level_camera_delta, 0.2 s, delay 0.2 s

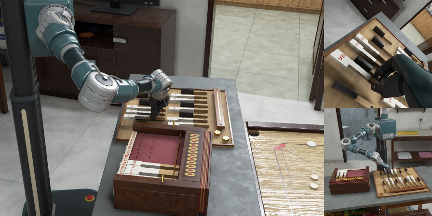R -7 906 1561, 0 100 -1, -2 1 100, 7, tips 15 37 125, 22 61 126, 2 58 125, -10 41 66, -21 39 60. Base. Camera 960, 1 49 87, 100 -2 0

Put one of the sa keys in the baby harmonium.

R500494500500500500493t500518494i500492498m501492496r500500500l500501500 B500500500
